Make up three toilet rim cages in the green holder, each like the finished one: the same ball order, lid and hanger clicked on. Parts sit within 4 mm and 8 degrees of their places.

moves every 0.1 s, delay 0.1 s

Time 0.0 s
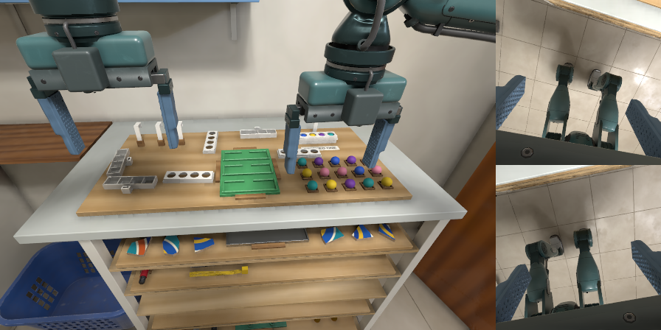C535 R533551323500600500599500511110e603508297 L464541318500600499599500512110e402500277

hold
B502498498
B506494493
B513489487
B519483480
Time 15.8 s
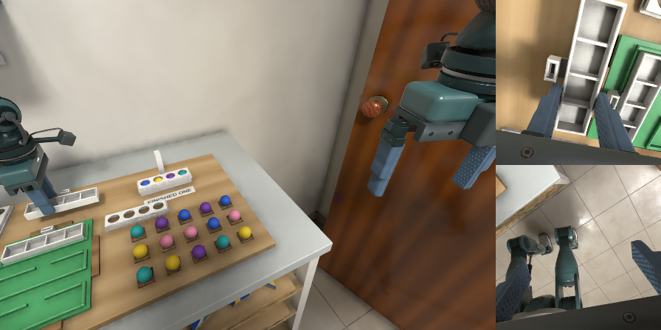C535 R558551311500600500599500511110e623519280 L395596341500600500546500411036e380528268

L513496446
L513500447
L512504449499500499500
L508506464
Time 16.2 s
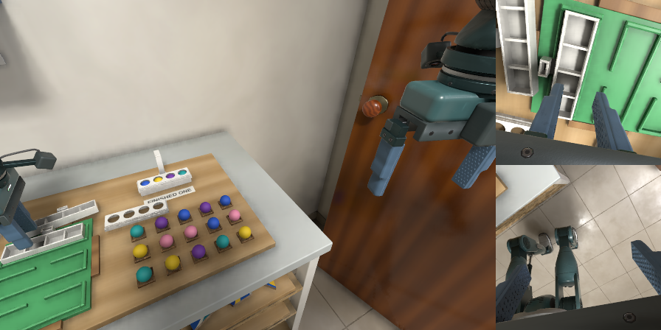C535 R558551311500600500599500511110e623519280 L401595316500600500545500411033e372531249

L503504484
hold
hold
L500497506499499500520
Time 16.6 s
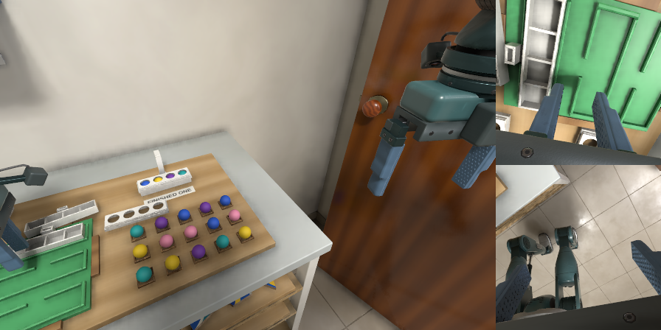C535 R558551311500600500599500511110e623519280 L401596314500600499545499411033e371532246

L501495514499498499500
L501496526497497499500
L501498536495495498500
L502500544494494498500
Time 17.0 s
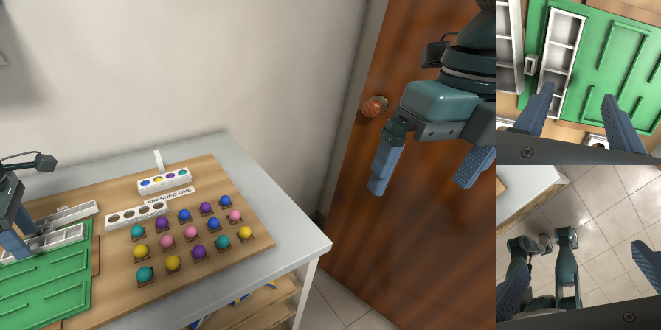C535 R558551311500600500599500511110e623519280 L402594325502600494550494414053e375529258

L502502547494493498500
L502504546495494498500
L502505540496495498500
L502506529497496498500
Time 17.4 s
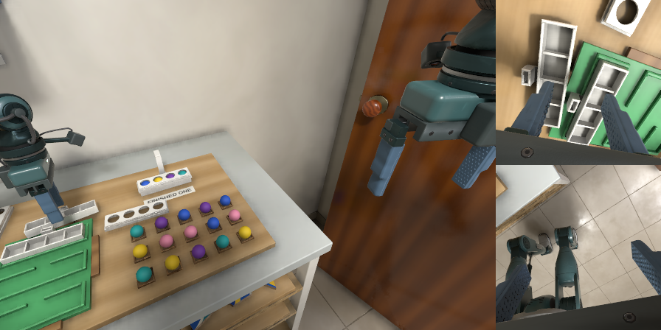C535 R558551311500600500599500511110e623519280 L403596344507599486557485419053e387530278

L501506517498497499500
L499504508
hold
hold
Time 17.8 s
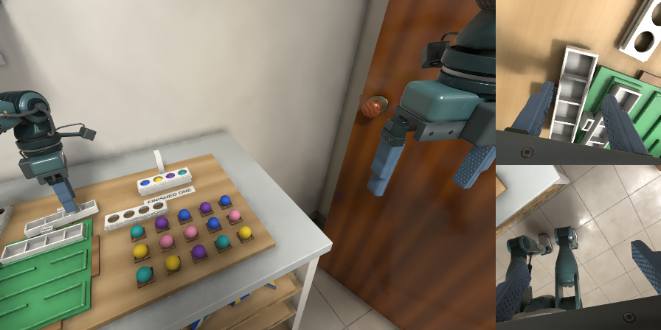C535 R558551311500600500599500511110e623519280 L403598349508598484559483421053e392532284

hold
L500503500
L500508500
L500512499
L500514500
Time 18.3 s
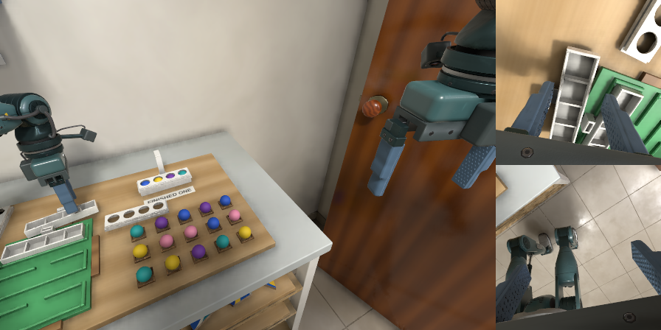C535 R558551311500600500599500511110e623519280 L403601349508598484559483421053e392533284

L500513500
L500510500
hold
hold
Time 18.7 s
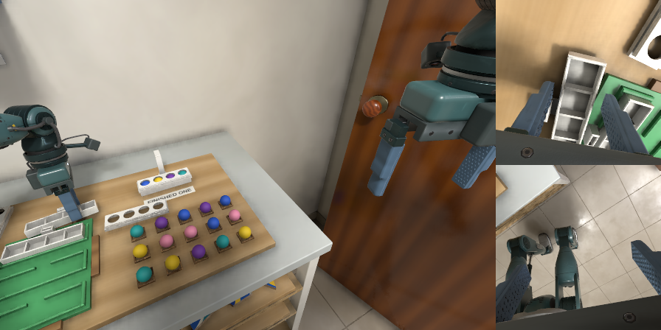C535 R558551311500600500599500511110e623519280 L403605349508598484559483421053e392535284

L500500500500500500480
hold
hold
hold
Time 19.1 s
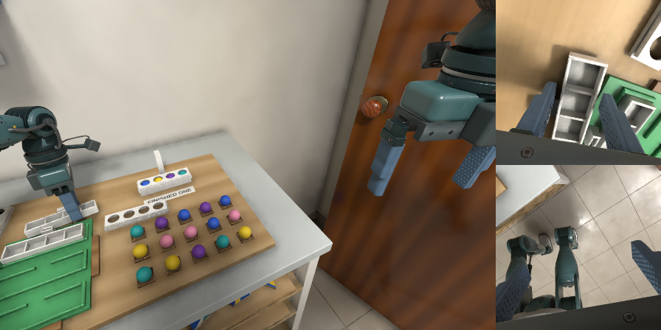C535 R558551311500600500599500511110e623519280 L403605349508598484559483421038e392535284

hold
hold
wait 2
L500493500
L500485499
